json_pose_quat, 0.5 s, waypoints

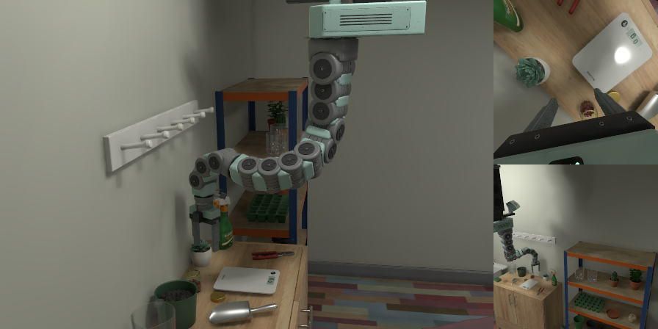R 549 1 139, 1 0 -100, -88 48 0, 83. Base. Camera 93 1507 839, 19 -95 -25, -98 -19 -3
{"arm": {"position": [0.549, 0.001, 0.139], "rotation": [0.003, -0.511, 0.859, 0.001], "gripper": 0.083}, "base": [0.000, 0.000, 0.000]}

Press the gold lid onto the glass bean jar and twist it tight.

{"arm": {"position": [0.526, 0.069, 0.126], "rotation": [0.000, -0.707, 0.707, 0.000], "gripper": 0.076}}
